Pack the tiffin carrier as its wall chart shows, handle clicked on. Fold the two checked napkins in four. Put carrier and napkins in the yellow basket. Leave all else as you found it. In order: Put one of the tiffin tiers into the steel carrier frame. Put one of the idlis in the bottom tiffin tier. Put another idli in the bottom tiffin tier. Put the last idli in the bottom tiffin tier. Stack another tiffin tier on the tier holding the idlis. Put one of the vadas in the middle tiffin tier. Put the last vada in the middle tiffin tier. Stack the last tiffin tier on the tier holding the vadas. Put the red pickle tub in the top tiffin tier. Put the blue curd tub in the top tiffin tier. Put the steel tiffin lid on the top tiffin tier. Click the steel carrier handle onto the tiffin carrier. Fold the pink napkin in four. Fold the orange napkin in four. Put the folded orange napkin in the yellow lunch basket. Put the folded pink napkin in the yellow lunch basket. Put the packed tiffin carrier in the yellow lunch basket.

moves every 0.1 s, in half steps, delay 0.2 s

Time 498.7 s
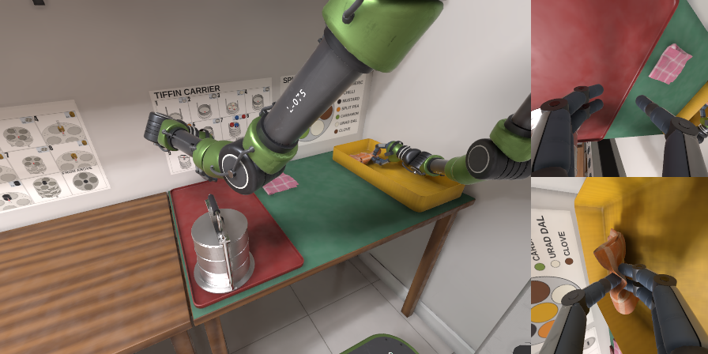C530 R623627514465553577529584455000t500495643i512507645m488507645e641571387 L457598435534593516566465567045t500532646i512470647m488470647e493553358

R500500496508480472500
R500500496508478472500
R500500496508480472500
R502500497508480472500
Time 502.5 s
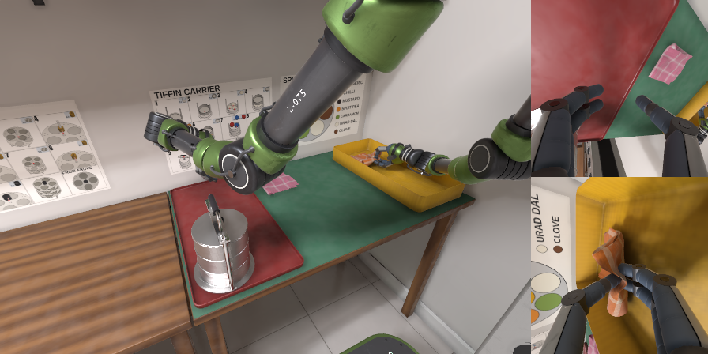C530 R624630511466556576546580461000t500495643i512507645m488507645e642571387 L457598435534593516566465567045t500532646i512470647m488470647e493553358

R501498498
hold
hold
R501498498502494492500
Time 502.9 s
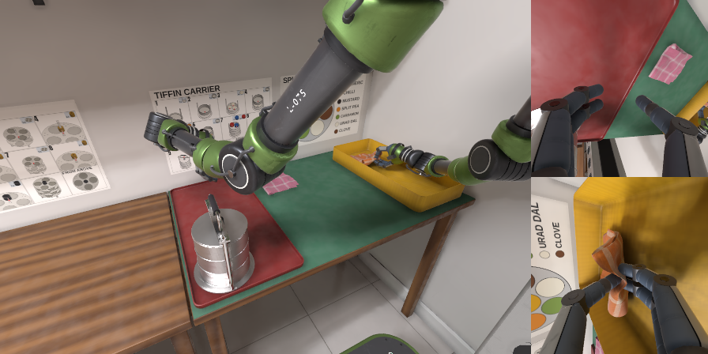C530 R624630511467556576542581459000t500495643i512507645m488507645e641571386 L457598435534593516566465567045t500532646i512470647m488470647e493553358

R501496498505488484500
R503494499506484478500
R503494499506482475500
R503496499507482474500
R503496499506482475500
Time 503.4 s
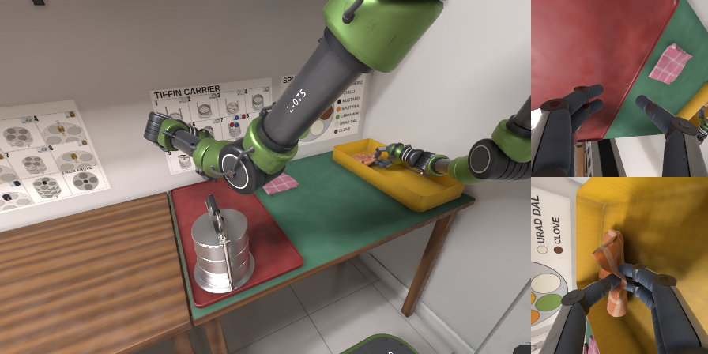C530 R624629511467556576549579463000t500495643i512507645m488507645e642571387 L457598435534593516566465567045t500532646i512470647m488470647e493553358

R501496498504486482500
hold
R501498498
hold
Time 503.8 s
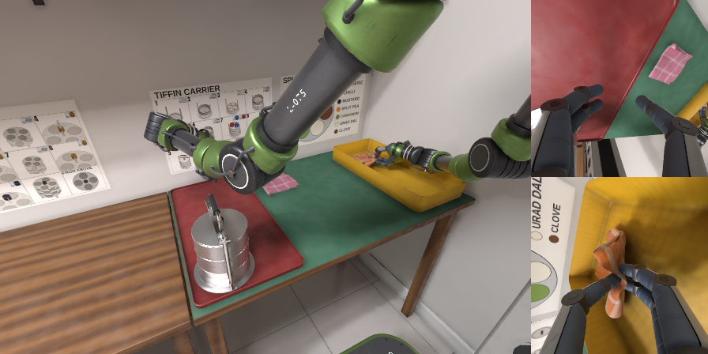C530 R625629511467559574563572471000t500495643i512507645m488507645e642570388 L457598435534593516566465567045t500532646i512470647m488470647e493553358

hold
R501498498t500512493i500489495m500489495
R501496498t500502498i500498498m500498498
Rt500490502i500509501m500508501
Rt500485503i500512502m500512502
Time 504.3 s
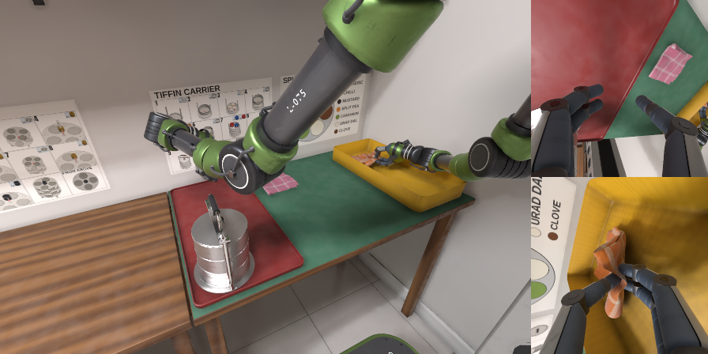C530 R625629511467559574564571472000t500495643i512507645m488507645e642570388 L457598435534593516566465567045t500532646i512470647m488470647e493553358

Rt500484503i500513502m500513502
Rt500492502i500507501m500507501
hold
hold
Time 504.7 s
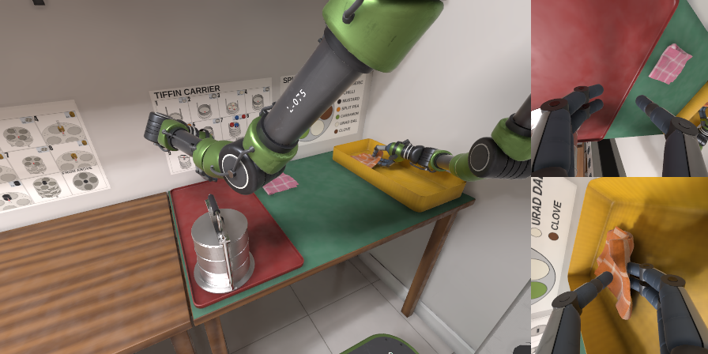C530 R625629511467559574564571472020t500480645i512518647m488518647e642570388 L457598435534593516566465567045t500532646i512470647m488470647e493553358

Rt500501500
hold
R504498493499502502500
R507500488495504501500
R511502481491506504500
R514502478488506504500
R514502473486508503500
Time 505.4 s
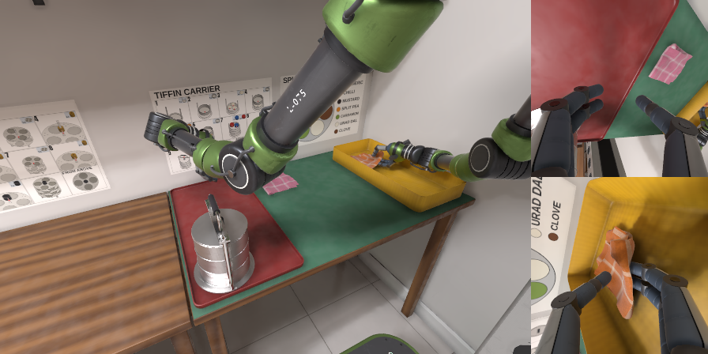C530 R625629511468559574564571471022t500480646i512519647m488519647e642571387 L457598435534593516566465567045t500532646i512470647m488470647e493553358

R514500473486508503500
R514498473487506502500
R515496472487504502500
R512494472489502498500
